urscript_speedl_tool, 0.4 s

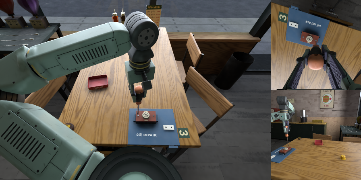R 14 388 304, 0 100 0, -97 0 -26, 31. Base. Head 0 50. Camera 598, 0 77 64, 100 0 0

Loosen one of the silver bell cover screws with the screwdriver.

speedl(in_tool([0.000, 0.002, 0.013, 0.00, 0.00, 0.85]), a=5)
rq_move(209)
set_base([0.000, 0.000, 0.000])
set_head([0.00, 0.00])
